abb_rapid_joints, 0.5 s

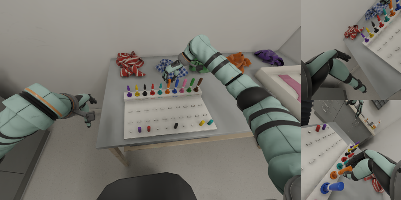R joints 67 44 -36 69 126 -100 -28, 586 -174 131, 0 0 -100, 5 100 0, 12, tips 12 25 105, 20 49 105, 5 49 106. L joints 48 49 -27 144 108 -153 133, 400 170 177, 0 0 -100, -100 0 0, 81, tips 13 10 103, 18 -89 104, 3 -90 105. Torso joints 223. Base. Camera 152 -11 540, 61 -9 -79, -13 -99 2
T_ROB_R: MoveAbsJ [66.6,43.7,-35.6,68.5,125.7,-100.4,-27.5], vmax, fine, tool0;
T_ROB_R: g_MoveTo 11.6;
T_ROB_R: Set_thumb [12.5,25.0,104.6];
T_ROB_R: Set_index [20.1,49.2,105.5];
T_ROB_R: Set_middle [4.8,49.3,106.0];
T_ROB_L: MoveAbsJ [48.5,48.9,-26.9,144.0,108.0,-152.9,132.9], vmax, fine, tool0;
T_ROB_L: g_MoveTo 80.6;
T_ROB_L: Set_thumb [12.7,10.3,103.3];
T_ROB_L: Set_index [17.8,-89.1,104.2];
T_ROB_L: Set_middle [3.4,-89.6,105.2];
Set_torso [223.2];
Set_base [0.0,0.0,0.0];

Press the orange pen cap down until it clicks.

T_ROB_R: MoveAbsJ [68.6,43.9,-36.0,69.0,126.8,-101.3,-25.2], vmax, fine, tool0;
T_ROB_R: g_MoveTo 28.4;
T_ROB_R: Set_thumb [12.4,18.1,104.6];
T_ROB_R: Set_index [20.2,59.5,105.3];
T_ROB_R: Set_middle [4.8,60.2,106.0];
T_ROB_L: MoveAbsJ [48.4,48.9,-26.9,144.0,108.0,-152.9,132.9], vmax, fine, tool0;
Set_base [0.2,0.0,0.0];
